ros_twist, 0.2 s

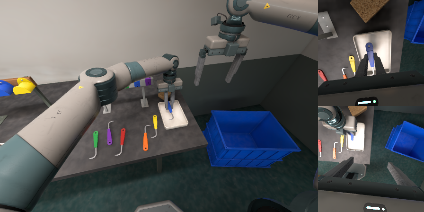R 536 -303 290, 0 0 -100, 0 -100 0, 128. L 639 -155 54, -17 -1 -98, 6 -100 0, 21. Camera 136 -15 591, 69 -11 -72, -16 -99 0

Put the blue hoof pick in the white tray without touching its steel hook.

right_twist: {linear: {x: 0.000, y: 0.000, z: 0.000}, angular: {x: 0.00, y: 0.00, z: 0.00}}
right_gripper: {position: 0.128}
left_twist: {linear: {x: 0.000, y: 0.006, z: -0.086}, angular: {x: 0.00, y: 0.00, z: 0.00}}
left_gripper: {position: 0.000}
